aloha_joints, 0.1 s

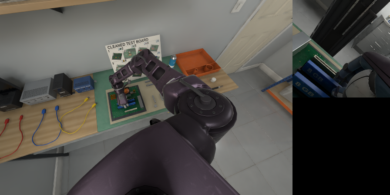R joints 72 24 -122 61 -49 71 46, 410 -130 55, -4 1 -100, -91 41 4, 1, tips 12 33 104, 21 47 105, 5 47 105, -8 36 47, -19 35 42. Torso joints 800. Base. Head -42 62. Camera 101 -45 702, 35 -32 -88, -67 -74 0
[1.251, 0.419, -2.128, 1.068, -0.863, 1.243, 0.795, 0.01, 0.012, 0.033, 0.104, 0.021, 0.047, 0.105, 0.005, 0.047, 0.105, -0.008, 0.036, 0.047, -0.019, 0.035, 0.042, 0.800, 0.000, 0.000, 0.000, -0.732, 1.077]

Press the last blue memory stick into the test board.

[1.257, 0.422, -2.128, 1.077, -0.863, 1.244, 0.799, 0.06, 0.013, 0.031, 0.104, 0.021, 0.050, 0.105, 0.006, 0.050, 0.105, -0.008, 0.036, 0.047, -0.018, 0.035, 0.042, 0.800, 0.000, 0.000, 0.000, -0.731, 1.077]
